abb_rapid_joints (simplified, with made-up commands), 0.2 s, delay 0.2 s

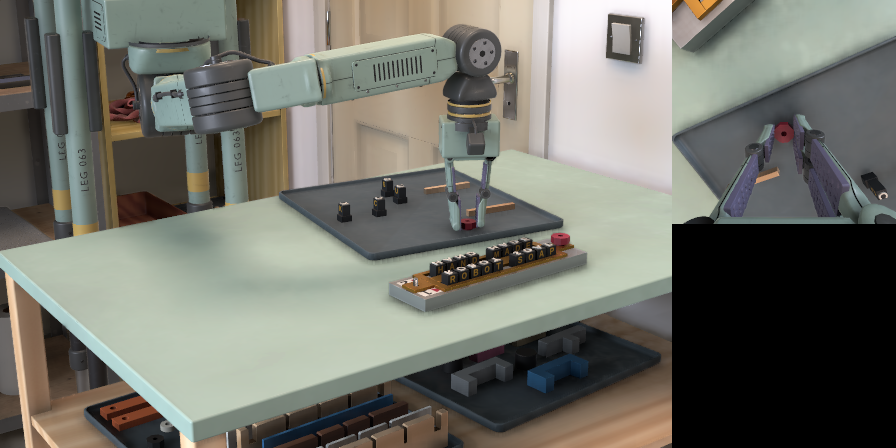R joints 9 101 -83 97 -78 95 112, 617 337 29, 0 0 -100, -38 -93 0, 23. Torso joints 528. Base. Camera 2009 -460 534, -88 37 -31, 39 92 -2
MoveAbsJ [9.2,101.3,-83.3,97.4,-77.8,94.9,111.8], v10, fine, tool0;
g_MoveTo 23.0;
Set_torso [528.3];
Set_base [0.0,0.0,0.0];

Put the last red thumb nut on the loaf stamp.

MoveAbsJ [8.9,104.1,-80.6,95.2,-74.9,97.7,109.6], v150, fine, tool0;
g_MoveTo 12.0;
Set_base [0.0,0.1,0.0];
